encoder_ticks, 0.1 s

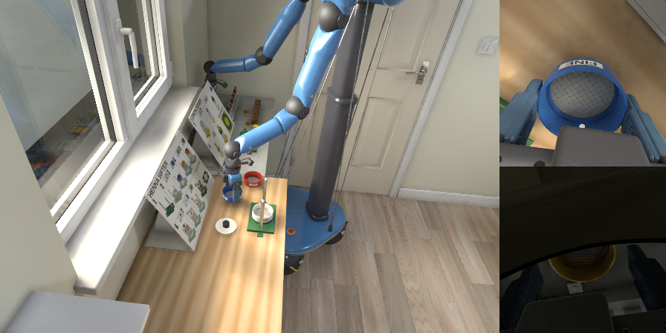R joints 25 20 57 0 -77 -9, 497 -406 75, 0 0 -100, -26 -97 0, 94. L joints 21 11 64 0 -75 -6, 459 358 44, 0 0 -100, 25 -97 0, 85. Torso joints 830. Base. Camera 597 1503 1076, -14 -78 -61, -99 15 4
2328,2272,2702,2047,1170,1941,94,2282,2174,2776,2046,1198,1983,85,830,0,0,2048

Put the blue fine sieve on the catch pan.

2328,2271,2703,2047,1170,1941,94,2303,2143,2912,2045,1085,2004,72,830,0,0,2048
